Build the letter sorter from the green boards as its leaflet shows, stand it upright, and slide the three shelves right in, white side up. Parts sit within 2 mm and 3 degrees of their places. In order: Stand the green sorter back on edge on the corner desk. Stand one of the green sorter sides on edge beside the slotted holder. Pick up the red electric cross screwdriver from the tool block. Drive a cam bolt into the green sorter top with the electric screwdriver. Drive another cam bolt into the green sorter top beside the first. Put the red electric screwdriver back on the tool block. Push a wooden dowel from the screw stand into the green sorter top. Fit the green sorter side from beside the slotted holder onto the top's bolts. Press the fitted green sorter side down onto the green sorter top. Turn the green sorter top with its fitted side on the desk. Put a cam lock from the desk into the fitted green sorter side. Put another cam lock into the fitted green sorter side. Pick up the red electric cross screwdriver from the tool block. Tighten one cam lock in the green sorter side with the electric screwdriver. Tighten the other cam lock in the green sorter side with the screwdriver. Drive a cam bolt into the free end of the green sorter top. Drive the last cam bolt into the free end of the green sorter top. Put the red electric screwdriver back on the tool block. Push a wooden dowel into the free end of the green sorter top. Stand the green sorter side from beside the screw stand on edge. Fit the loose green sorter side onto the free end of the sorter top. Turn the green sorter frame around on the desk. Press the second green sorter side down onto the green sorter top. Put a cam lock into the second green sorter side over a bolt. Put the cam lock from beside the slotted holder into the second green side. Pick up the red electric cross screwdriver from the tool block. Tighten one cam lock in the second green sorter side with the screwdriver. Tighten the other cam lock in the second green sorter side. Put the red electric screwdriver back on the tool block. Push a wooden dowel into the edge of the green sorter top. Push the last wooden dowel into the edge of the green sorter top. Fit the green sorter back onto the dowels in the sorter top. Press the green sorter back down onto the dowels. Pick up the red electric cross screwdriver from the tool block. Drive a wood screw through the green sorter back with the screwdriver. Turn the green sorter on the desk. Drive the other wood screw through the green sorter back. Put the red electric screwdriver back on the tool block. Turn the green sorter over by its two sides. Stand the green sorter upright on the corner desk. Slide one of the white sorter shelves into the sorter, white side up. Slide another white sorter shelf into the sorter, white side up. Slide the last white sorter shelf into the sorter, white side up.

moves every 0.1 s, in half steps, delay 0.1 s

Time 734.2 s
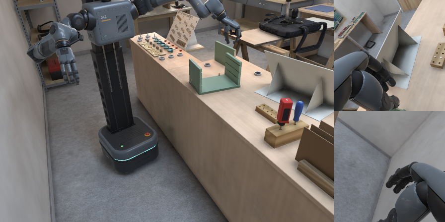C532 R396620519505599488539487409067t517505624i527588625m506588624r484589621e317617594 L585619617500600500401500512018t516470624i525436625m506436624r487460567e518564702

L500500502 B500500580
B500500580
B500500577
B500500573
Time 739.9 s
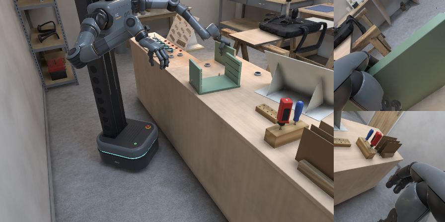C532 R481621545510599492579487440062t517507624i527585625m506586624r484587621e375617570 L598682728500600500408500460030t517476624i526429624m506430625r485430621e503592756

R513512544500498500500t500511500i499488500m500488500r501488500 Lt500495500i500504500m500505500r500505500
R516514558500496500500t500510500i499490500m500488500r501488500 Lt500496500i500504500m500505500r500505500
R518516565500494500500t500509500i500495500m500495500r500495500 Lt500495500i500504500m500505500r500505500
R521518569t500502500i500497500m500496500r500496500 Lt500495500i500504500m500505500r500506500
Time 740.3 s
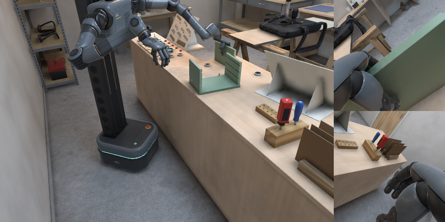C532 R485624557511599492581487442035t517520624i526572625m506572624r485572621e377619570 L598682728500600500408500460019t517471624i525435624m506436625r486436621e503592756

R522520573500496500500t500503500 Lt500500499i500504500m500505500r501506500
R522520573500494500500i500498500 Lt500501500i500504500m500505500r501506500
R522520573500494500500t501512498i499493499m500497499 Li500504500m500500499r500501499
R522518573502494500500t500503499i500499500m500499500 Li500504500m500499500
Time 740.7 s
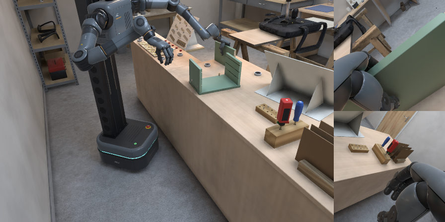C532 R489628571511599492582487445031t517523624i526570625m506570624r485571621e381621571 L598682728500600500408500460015t517471624i525439624m506441625r486442622e503592756

R522518573502494500500t500499500i500502500m500501500 L500498500i500504500m500498500
R520520573500494500500 L500484500t500497499i500500499
R520520573500494500500m500501500 L500466500t502479493i499509496m500505498r500502500
R520520573 L500446500t505462483i498519491m500511495r500504499
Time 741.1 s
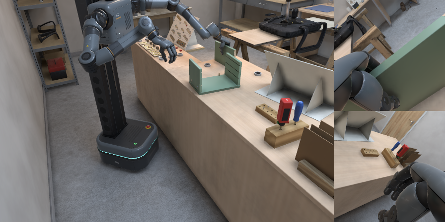C532 R494633589511599493585487449029t517524623i526570624m506570624r485571621e390625572 L598679728500600500408500461012t517469623i525441624m506440624r486440621e503590757

R520518573501496498500 L500432500t507453473i498527487m500514493r501507497e496458517
R520518573501494498500 L500414500500506500500t507456474i498527486m500514493r501508497e491448523
R520520571500494500500 L498402499500512500500t507456474i498528486e486444528
R520520573500494500500e549512516 L498388500500524500500e480444536
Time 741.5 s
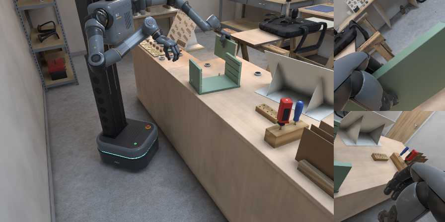C532 R498637604512599493586486451030t517524623i526570624m506570624r485571621e397628575 L598665728500600500407500463009t517466623i525440624m506440624r486441620e502582761

R520518573500494500500 L500380498500536500500e477444539
R520518573502494500500 L495378489500542500500
R518518574502494500500 L485382473498546500500
R518520572 L471408443500548502500
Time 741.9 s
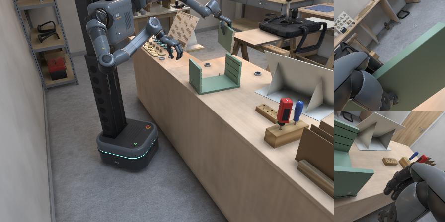C532 R503641620512599494588487455030t517524623i526570624m506570624r485571621e408631580 L597640726501600500401501490009t517466623i525440624m506441624r486441621e497571769

R520520571500496500500 L458436416500550500500
R521520569500494500500 L450466399500546500500e499482494
R522520571500494500500 L448486391500542500500e504486484
R520518573500494498500 L446496390500540502500e511494477
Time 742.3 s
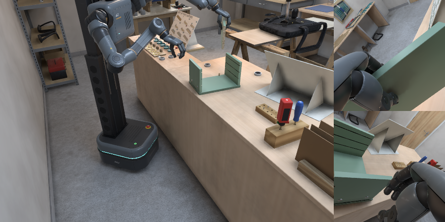C532 R508646636512599494590487458030t517524623i526570624m506570624r485571621e419634587 L588629708500600500403500525009t517466623i525440624m506441624r486441621e494565771

R520518573501494498500 L446496392498538500500e512496474
R520518571502494500500 L446496392498538500500
R518518572 L444496392500538500500
R517518570500496500500e537500540 L444496392500538500500
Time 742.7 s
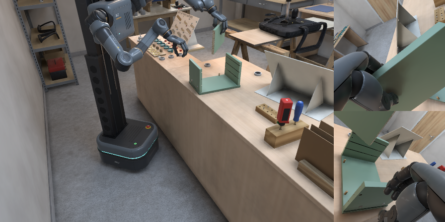C532 R513651654512599494591486462030t517524623i526570624m506570624r485571621e430637599 L575629680500600500417500556009t517466623i525440624m506441624r486441621e498565763

R518518565500494500500e533496535 L447496394498538500500
R516514554 L450496399498536500500
R511510543501496498500 L455496412500532500500e515502451
R508506533 L465496433500524500500e511500460
